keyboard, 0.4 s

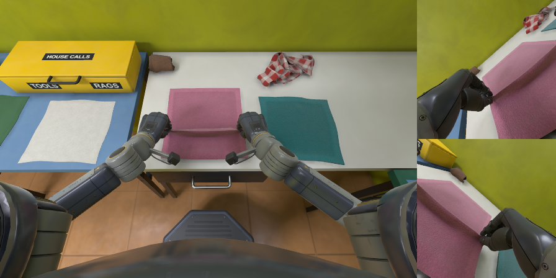R 112 566 341, -8 92 39, -19 -40 90, 0, tips 15 37 125, 20 51 126, 3 49 125, -13 47 122, -28 49 109. L -142 565 340, 8 91 40, -18 41 -90, 0, tips 14 -39 125, 20 -52 126, 3 -51 126, -13 -47 121, -28 -49 109. Base. Head 0 62. Camera 1400, 0 88 47, 100 0 0

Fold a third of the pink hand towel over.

R> f16 w9 k5 e2 l1 L> f16 w9 k5 q2 j1
